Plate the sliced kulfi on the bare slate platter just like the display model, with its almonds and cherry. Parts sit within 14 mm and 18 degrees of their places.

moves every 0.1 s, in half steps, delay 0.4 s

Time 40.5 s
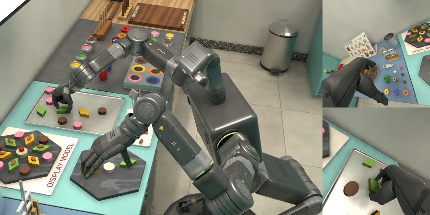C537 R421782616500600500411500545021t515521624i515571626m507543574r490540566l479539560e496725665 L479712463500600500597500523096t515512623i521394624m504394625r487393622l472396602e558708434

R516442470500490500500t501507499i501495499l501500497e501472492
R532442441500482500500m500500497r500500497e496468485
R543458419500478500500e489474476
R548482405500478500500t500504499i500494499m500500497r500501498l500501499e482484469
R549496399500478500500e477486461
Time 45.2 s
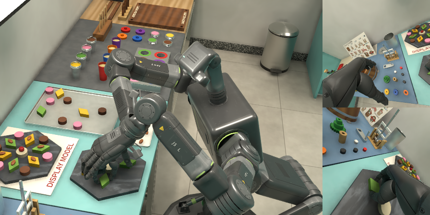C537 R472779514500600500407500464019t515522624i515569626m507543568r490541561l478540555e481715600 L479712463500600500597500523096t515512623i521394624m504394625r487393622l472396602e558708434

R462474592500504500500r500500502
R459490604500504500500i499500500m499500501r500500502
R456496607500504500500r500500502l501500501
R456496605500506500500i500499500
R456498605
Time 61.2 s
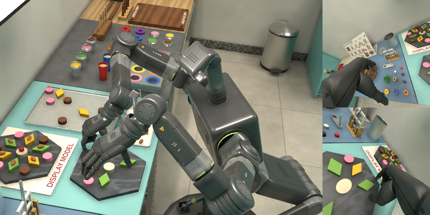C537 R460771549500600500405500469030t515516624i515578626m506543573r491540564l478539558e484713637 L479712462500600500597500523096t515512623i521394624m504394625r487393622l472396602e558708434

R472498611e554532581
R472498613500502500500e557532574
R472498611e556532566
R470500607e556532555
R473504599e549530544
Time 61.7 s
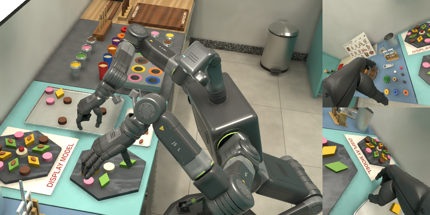C537 R452770578500600500405500470031t515515624i515578626m506543574r490541566l478539559e496719663 L479712463500600500597500523096t515512623i521394624m504394625r487393622l472396602e558708434

R480512578502502500500e538524531
R487520553e526520521
R495518528e511510509
R499512508
hold
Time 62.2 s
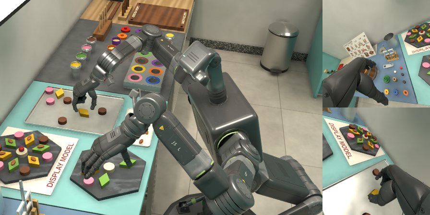C537 R445770606500600500404500471031t515515624i515578626m506543574r490541566l478539559e511727680 L479712463500600500597500523096t515512623i521394624m504394625r487393622l472396602e558708434

hold
R502498500
R502498500
hold
hold
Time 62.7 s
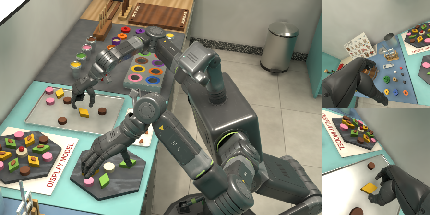C537 R442774613500600500404500472031t515515624i515578626m506543574r490541566l478539559e515730682 L479712463500600500597500523096t515512623i521394624m504394625r487393622l472396602e558708434

hold
R502498496
hold
hold
R502496500
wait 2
R502516500t500505500i500494500
R502534500
R502538500t500505500i500494500
R502526500t500505500i500494500
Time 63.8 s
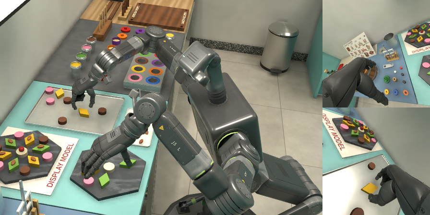C537 R443774612500600500404500472031t515515624i515578626m506543574r490541566l478539559e515730682 L479712463500600500597500523096t515512623i521394624m504394625r487393622l472396602e558708434

R502514500t500504500i500494500
Rt500504500i500493500
Rt500501500i500496500
R502496500t500504499i500495498m500500499l501500499
R504478501t500505499m500500497r500500498l501500498
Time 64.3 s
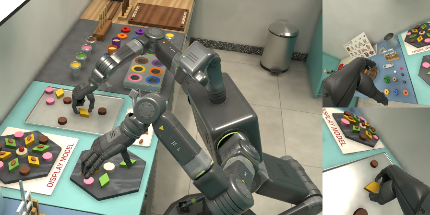C537 R443781612500600500404500472022t515521625i515572626m506543574r490541566l478539559e515732682 L479712463500600500597500523096t515512623i521394624m504394625r487393622l472396602e558708434

R505456495500504500500t500507499i500494499r500500497l501500497
R515442474500516500500m500500497
R529440447500530500500m500500497r499500497l500500498
R542460427500536500500r499501498l500501498e452454452
R549480413500538500500e438448436
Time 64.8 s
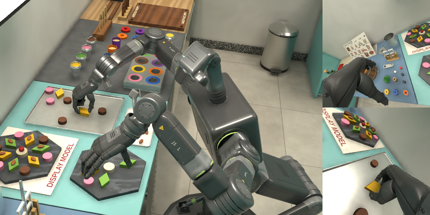C537 R443779613500600500404500472018t515522624i515567625m506543572r491541565l479539558e515732682 L479712463500600500597500523096t515512623i521394624m504394625r487393622l472396602e558708434

R554494408500538500500
R554498406500540500500
R552498406500538500500
R552498406500538500500e435454379
R554498408500538500500
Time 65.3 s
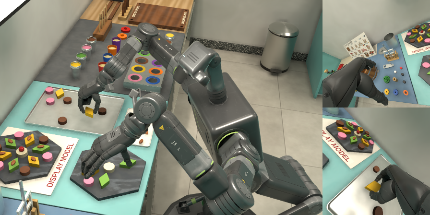C537 R452770596500600500400500499017t515524625i515567626m506543569r490541561l479540555e505723674 L479712463500600500597500523096t515512623i521394624m504394625r487393622l472396602e558708434

R554496408500540500500e455462361
R554498406498538500500e478446358
R552500408498538500500e500434353
R549508413500538500500e514440359
R544516423500538500500e516464371
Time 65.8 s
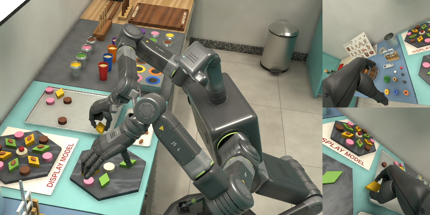C537 R465770572500600501406500533016t515524624i515567626m506543569r490541561l479540555e488711645 L479712463500600500597500523096t515512623i521394624m504394625r487393622l472396602e558708434

R531530449498530500500e508494408
R515540478498520498500
R504532497
R502518502
hold
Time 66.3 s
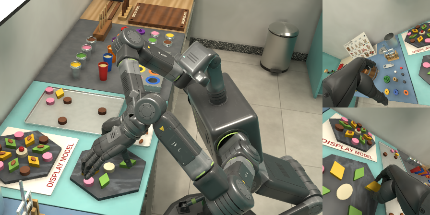C537 R477772550500600501422499562016t515524624i515566626m506543569r490541561l479540555e487698609 L479712462500600500597500523096t515512623i521394624m504394625r487393622l472396602e558708434

hold
hold
hold
hold
hold
